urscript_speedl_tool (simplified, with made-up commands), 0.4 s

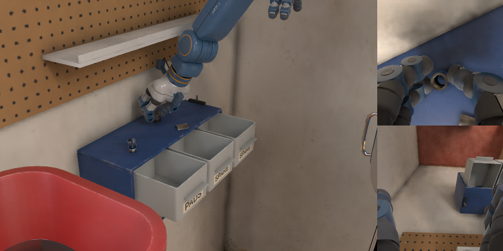R 264 164 1084, 0 100 0, -54 0 -84, 115, tips 0 -72 116, 15 70 117, -15 70 117. L -80 404 949, -47 84 28, 76 22 61, 16, tips 0 20 116, 15 -17 116, -16 -20 118. Camera 1357, 0 43 91, 100 -1 0

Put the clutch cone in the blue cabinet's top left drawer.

right: speedl(in_tool([0.000, 0.000, 0.000, 0.00, 0.00, 0.00]), a=5)
right: rq_move(0)
right: set_thumb([0.000, 0.000, 0.000])
right: set_index([0.000, 0.000, 0.000])
right: set_middle([0.000, 0.000, 0.000])
left: speedl(in_tool([0.014, -0.008, -0.028, 0.00, 0.00, 0.00]), a=5)
left: rq_move(228)
left: set_thumb([0.000, 0.000, 0.000])
left: set_index([0.000, 0.000, 0.000])
left: set_middle([0.000, 0.000, 0.000])
